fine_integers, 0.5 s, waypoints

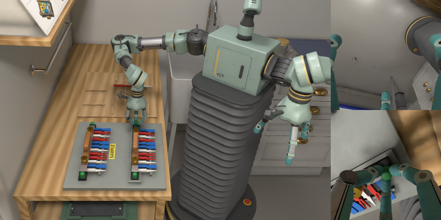R 368 -308 862, 0 -1 -100, -94 35 0, 12, tips 0 -13 146, 13 7 146, -12 7 146. L 511 366 1207, 0 0 -100, 0 -100 0, 142, tips 0 82 147, 71 -41 147, -71 -41 147. Base. Camera 1352 494 1818, -69 -45 -57, -59 81 7
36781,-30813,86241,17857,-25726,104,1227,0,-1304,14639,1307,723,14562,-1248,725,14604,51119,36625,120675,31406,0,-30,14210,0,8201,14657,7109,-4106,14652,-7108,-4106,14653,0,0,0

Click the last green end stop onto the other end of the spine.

36766,-30831,85529,17850,-25733,116,0,0,-546,14298,280,186,14035,-96,91,13933,51103,36635,120678,31403,6,-18,14210,0,8202,14656,7109,-4106,14653,-7108,-4106,14653,5,2,0
